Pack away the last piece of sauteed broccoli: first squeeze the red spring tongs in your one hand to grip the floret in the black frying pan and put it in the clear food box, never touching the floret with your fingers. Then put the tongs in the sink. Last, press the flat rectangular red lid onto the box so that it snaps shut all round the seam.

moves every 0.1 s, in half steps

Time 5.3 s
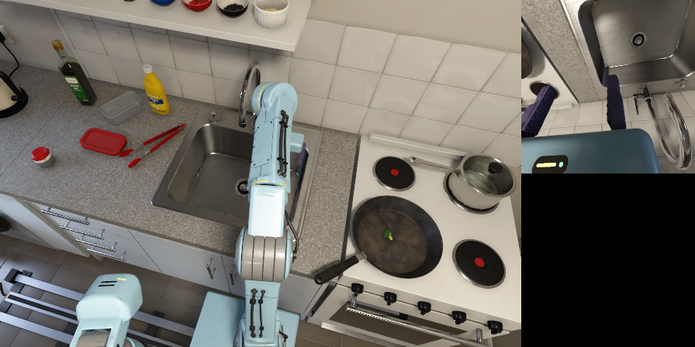C556 R504673383500600501402500522072e504642304

B501568501
B501566501
B502563500
B502558500
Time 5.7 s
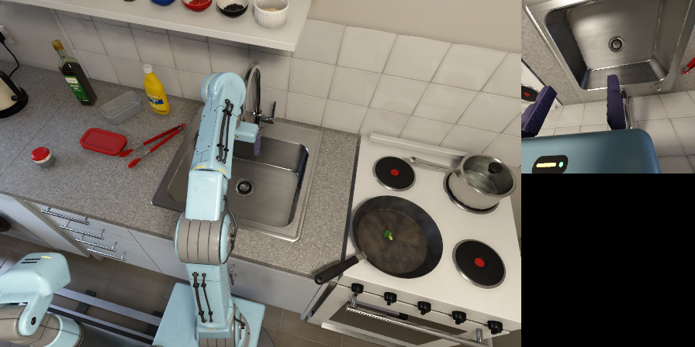C556 R476674390500600501402500522072e475642311

B502553500
B502550500
B501545500
B501539500
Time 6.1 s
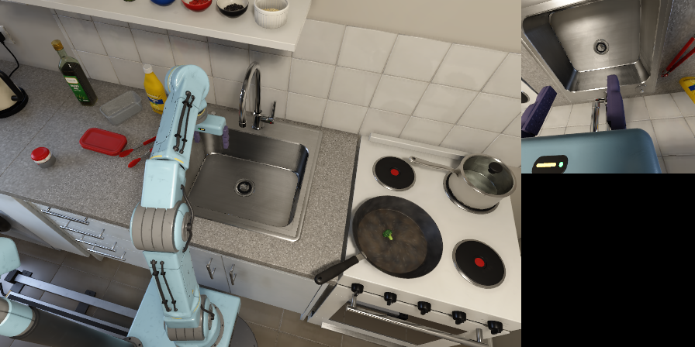C556 R456673395500600501402500522072e454642316

B501533500
B500527500
B501521500
B501514500
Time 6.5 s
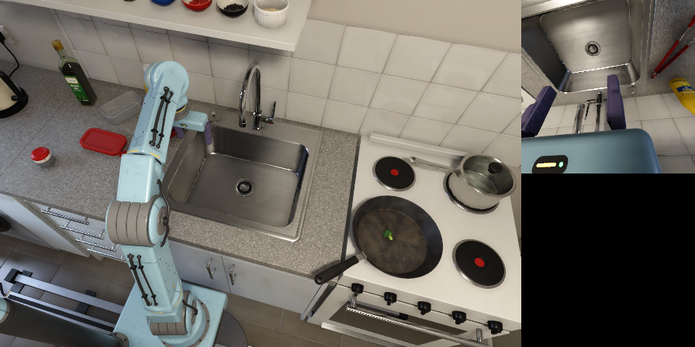C556 R445673398500600501402500522072e442642319

B500507500
hold
hold
hold
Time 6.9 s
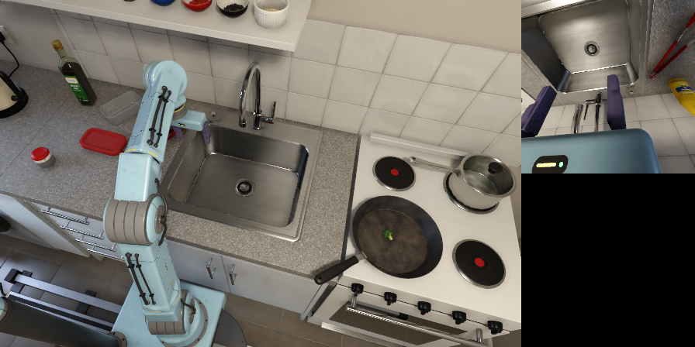C556 R445673398500600501402500522072e441642320

hold
hold
hold
R497506505500492500500
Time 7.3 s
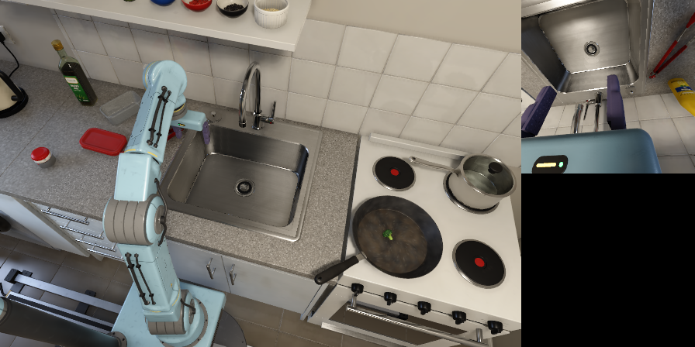C556 R444674399500600501402500521072e441642320

R494512510500484500500
R492516516498474499500
R490520520498468499500
R488524523498464499500
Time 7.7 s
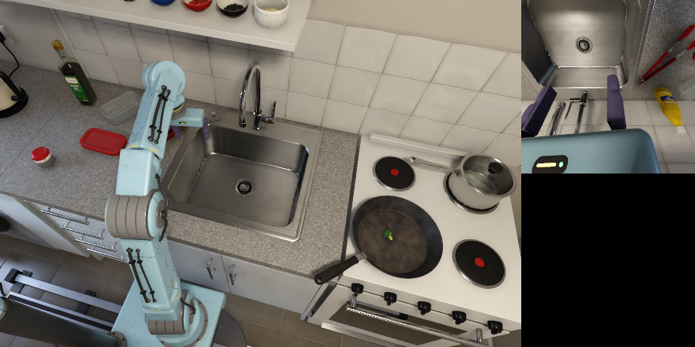C556 R442678402501600500400501500072e440643323

R487524525499464497500
R487524525501464498500
R487524525500462500500
R488524523498462499500
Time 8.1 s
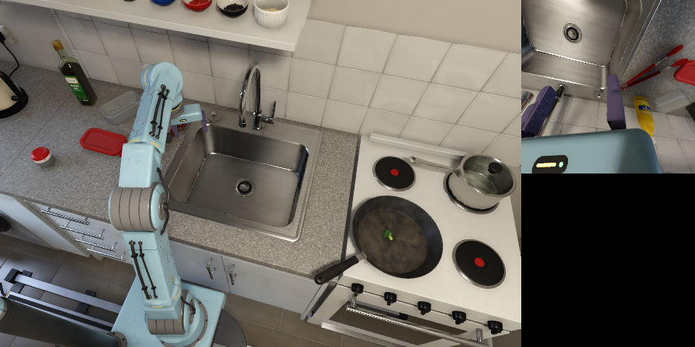C556 R440683408502600500404502472072e440644328

R487524525498462499500
R487524525498462499500
R488524523501464498500
R486526522501464498500
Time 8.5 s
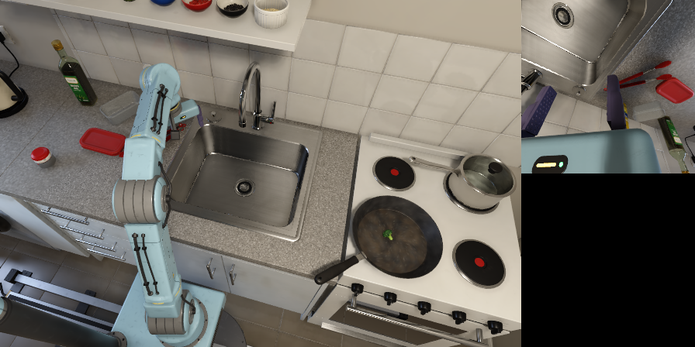C556 R437688413504600500416503446072e439646333

R488524523498464499500
R489524526498464499500
R487524525498462499500
R486524522500462500500
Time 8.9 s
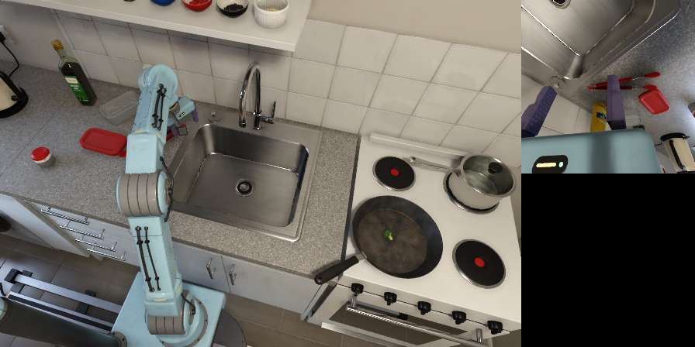C556 R434693418505600499435502424072e439648338

R487526525500462500500
R490524524499462497500
R487524525499462497500
R487524525500464500500
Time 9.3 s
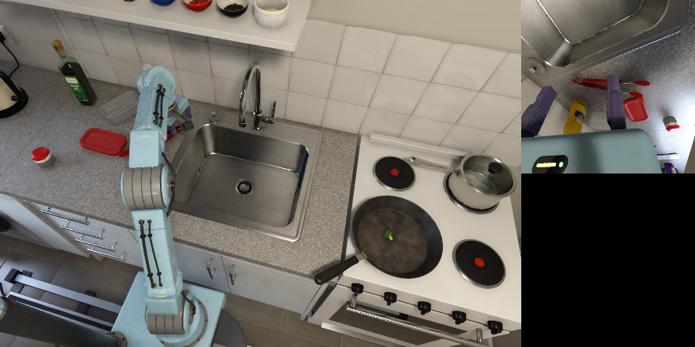C556 R431699424506600500459503409072e439651343

R487524525500464500500
R487526525498462499500
R485524524498462499500
R487524525498464499500
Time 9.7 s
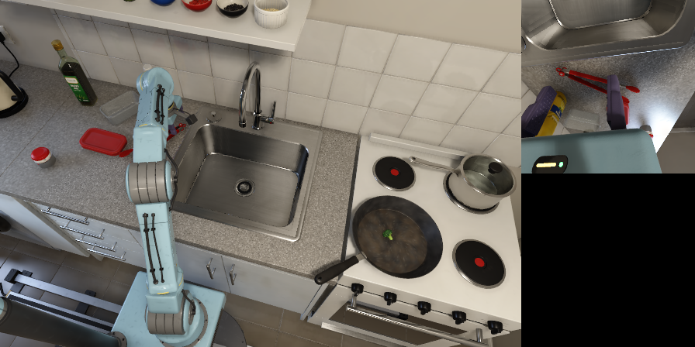C556 R428704429507600501487502401072e439654348

R488524523499464497500
R487526525501462498500
R487524525500462500500
R489524526498462499500
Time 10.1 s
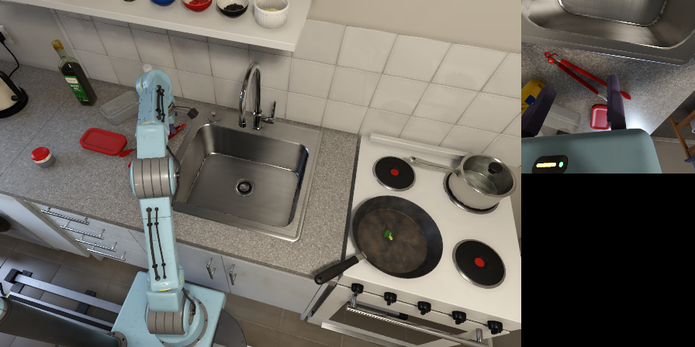C556 R425709435508600502515501401072e439657354

R487526525498462499500
R485530528501462498500
R484532530501464498496
R480540537501464498500
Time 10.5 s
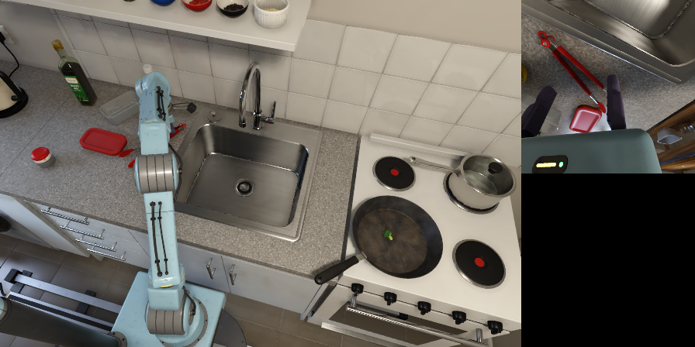C556 R422716441508600504542500409069e438662360

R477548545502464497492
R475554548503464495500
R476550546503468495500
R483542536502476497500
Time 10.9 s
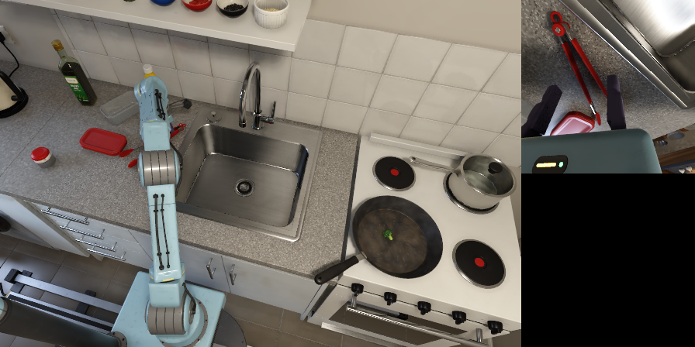C556 R417727451510599508564500423064e436670369

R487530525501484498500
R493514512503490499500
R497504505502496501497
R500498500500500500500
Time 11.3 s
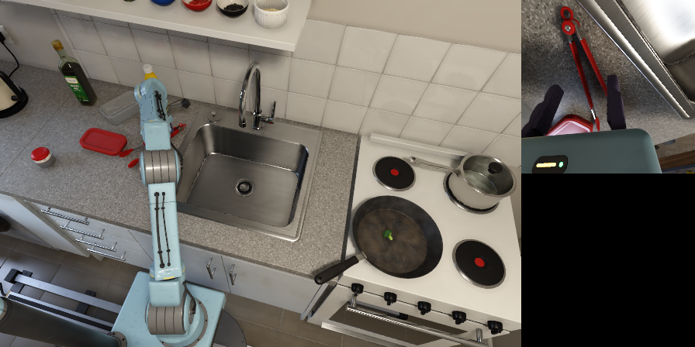C556 R416730454510599510569500427061e435674372

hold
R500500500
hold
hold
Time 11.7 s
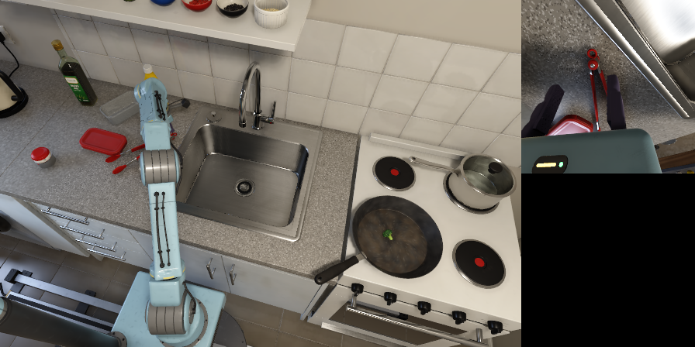C556 R416730454510599509568500427061e435674372

hold
R489504491496502507500
R477508481490504513500
R464512471485506517500
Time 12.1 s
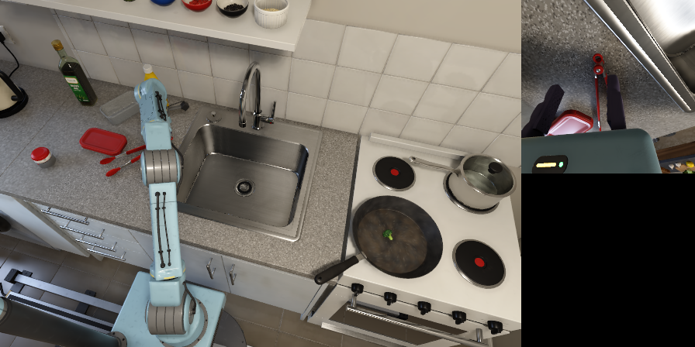C556 R412731451504600504567500426061e435674372

R452518464481508523500
R447518460479508527500
R449518461477508526500
R455522466480508521500
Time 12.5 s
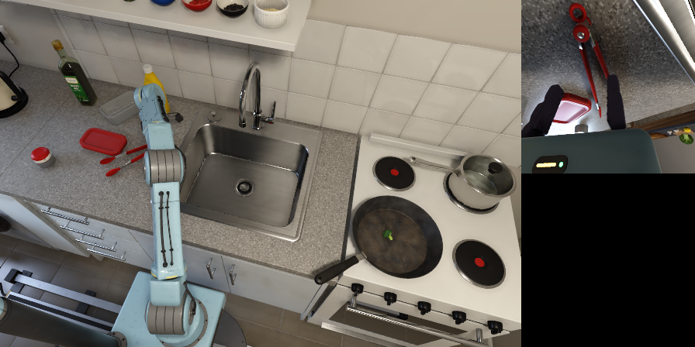C556 R401735443486598489562500422061e437675373

R465526474486506515500
R475532480494504510500
R484536488497502505500
R491538492
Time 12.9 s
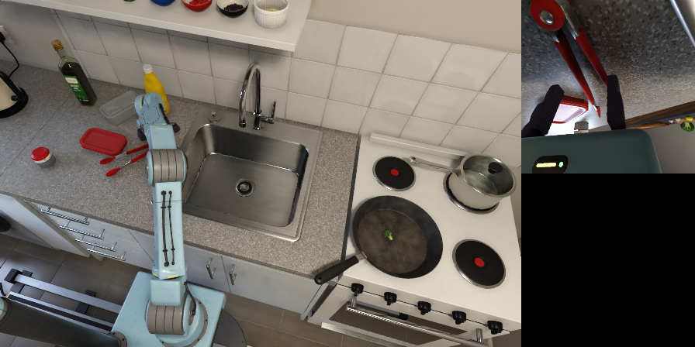C556 R396742439480597484560500420061e438676374

R493534496
R495520497
R498508499
hold
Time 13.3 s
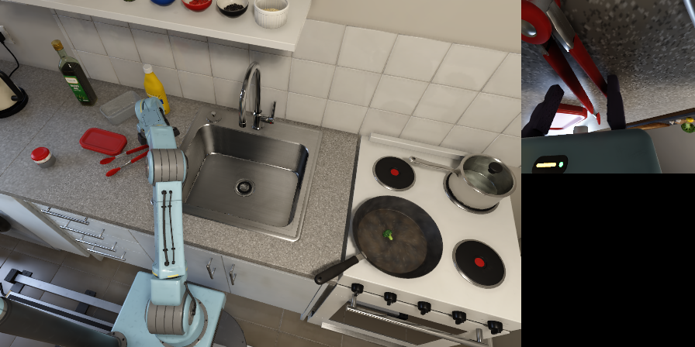C556 R395746438480597484560500420061e438677374

hold
hold
R503482502
R507464504
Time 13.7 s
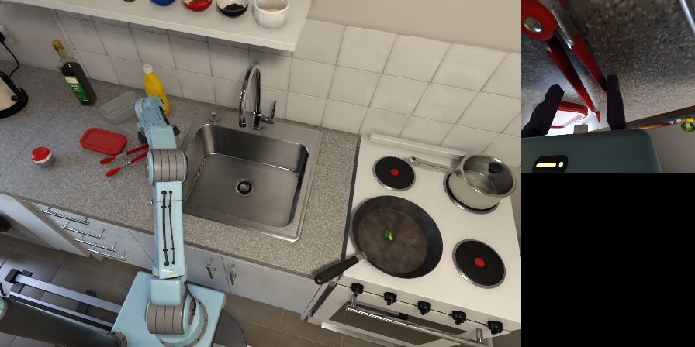C556 R396744439480597484560500420061e438676374

R501454498500504500500
R492458490500508500500
R483480482500508500500
R480510479500506500500
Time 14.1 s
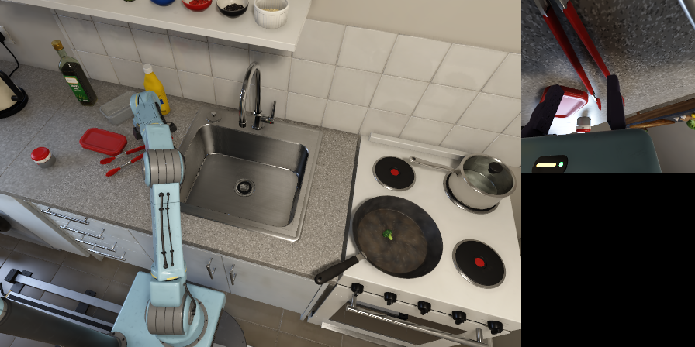C556 R394738436479597485556500417061e437673371

R483528485500504500500
R489532491
R491534495
R491530495
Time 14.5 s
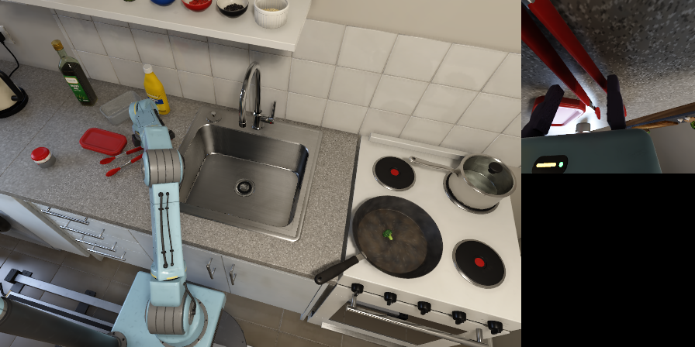C556 R391745434479597486555500417061e437673371

R495518497
hold
hold
hold
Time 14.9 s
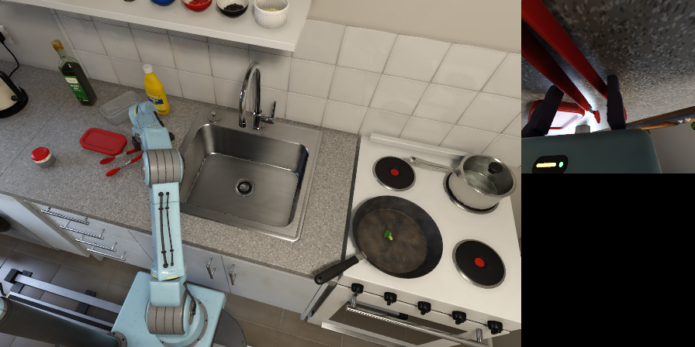C556 R391746434479597486555500417061e436673372

R500500500500500500475
hold
hold
hold
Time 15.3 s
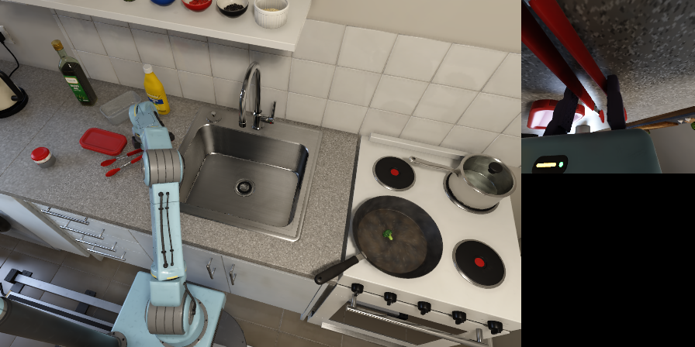C556 R391746434479597486555500417037e436673372

R500500500500500500497
hold
hold
hold
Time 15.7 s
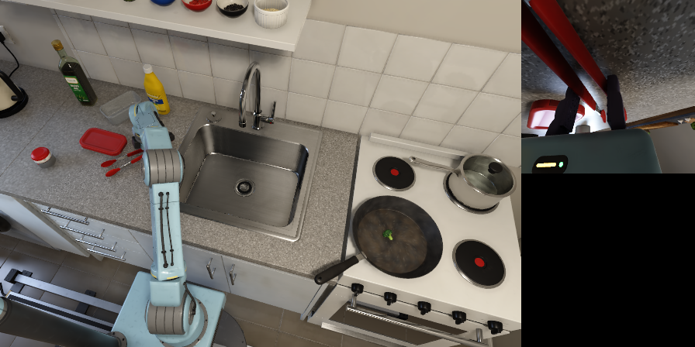C556 R391746434479597486556500417035e436673372

R498488499
R495468497
R490452494
R488442493
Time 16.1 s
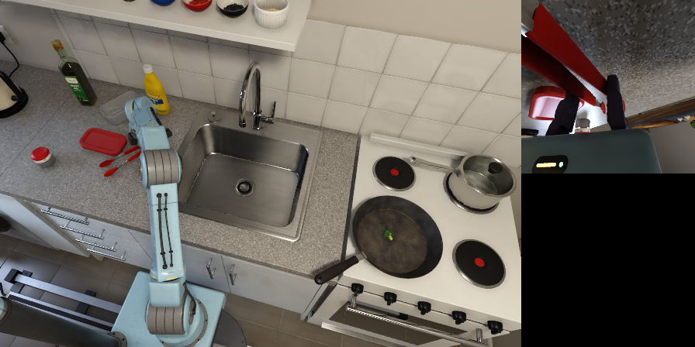C556 R389739433479597486555500417035e436671370

R488440493
R486438492
R486440492
R486442492502500497500
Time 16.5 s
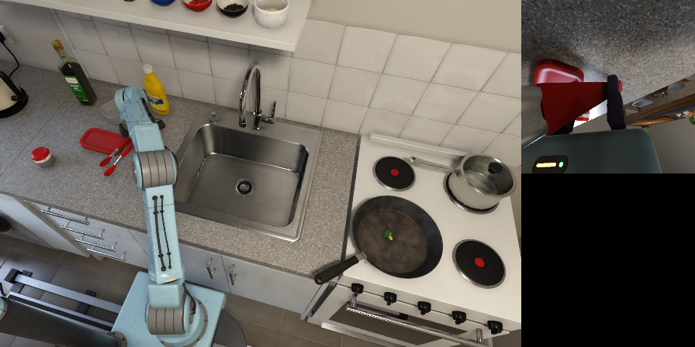C556 R387726431479597486555500417035e434668366

R485438491504500493500
R485444491505500491500
R491470495
R498492499501500498500
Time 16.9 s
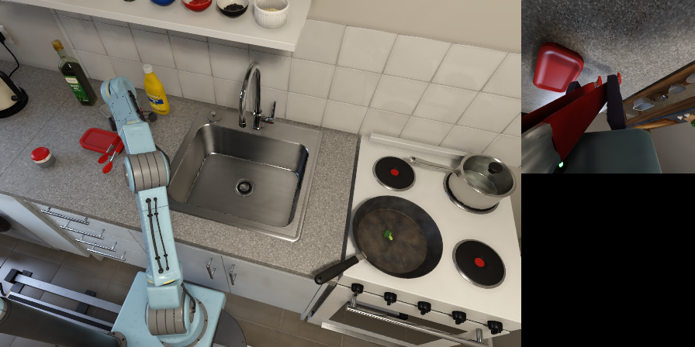C556 R384717429483598489555500417035e430665363

hold
hold
R496480495503500495500
R495458490506502490500
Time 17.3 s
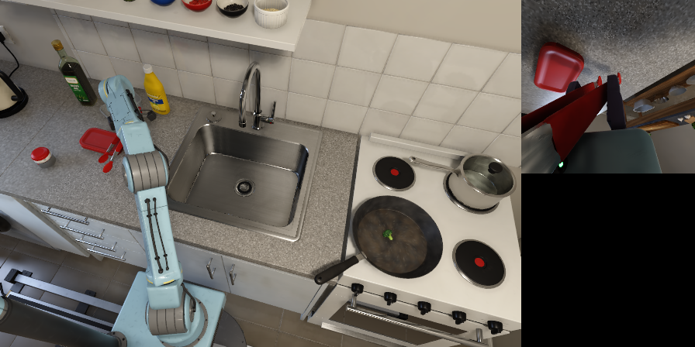C556 R384714429486599491555500417035e430665362

R506438478507508488500
R528432470507516488500
R553436460505526491500
R570446454501532494500
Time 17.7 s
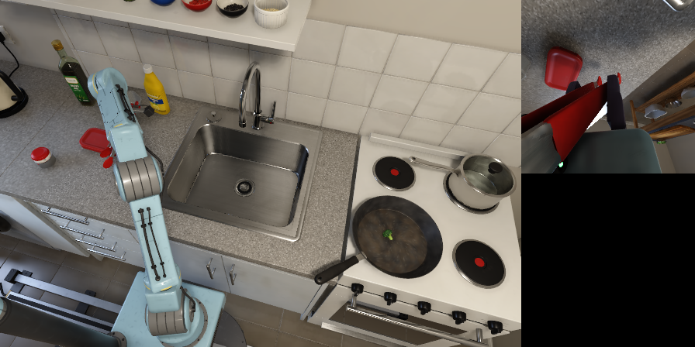C556 R392701421493600497542500409035e430657352

R582450454500536496500
R583452452499536497500
R578454454501534498500
R571460461501532498500
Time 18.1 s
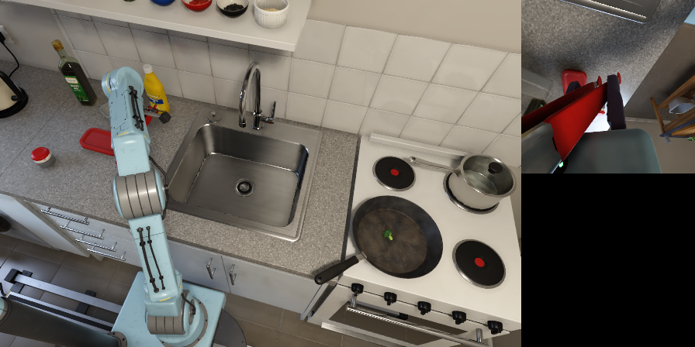C556 R409691412494600500517501401035e437648337

R554468470499524497500
R539478479498516499500
R519488488500508500500
R505496496
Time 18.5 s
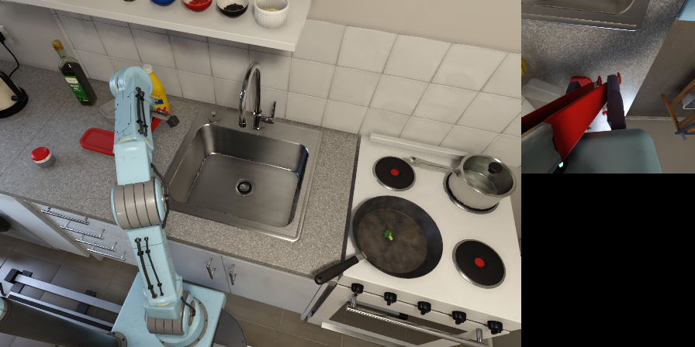C556 R416687408495600500507500400035e439645330

hold
hold
hold
hold
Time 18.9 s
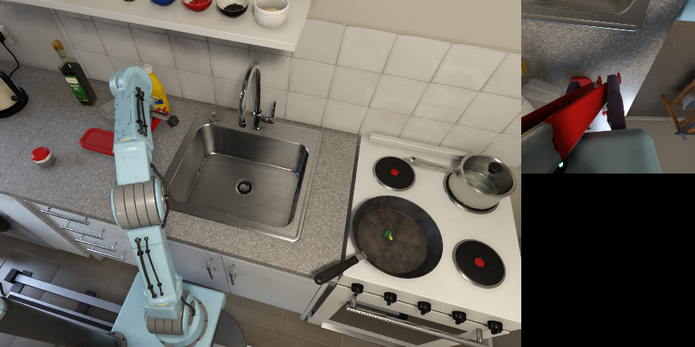C556 R416687408495600500507500400035e439645330

hold
hold
B500498500
B500496500
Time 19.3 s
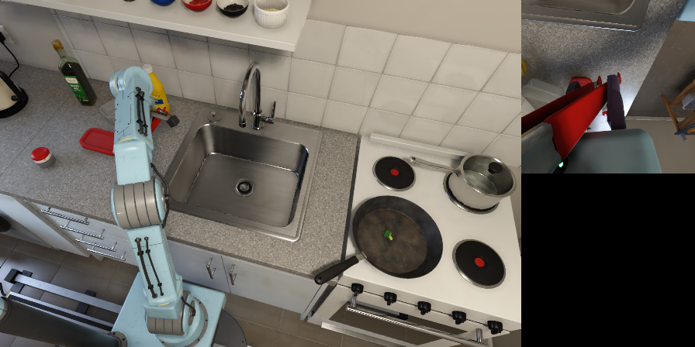C556 R416687408495600500507500400035e439645330

B499494500
B499493500
B500492500
B500491500
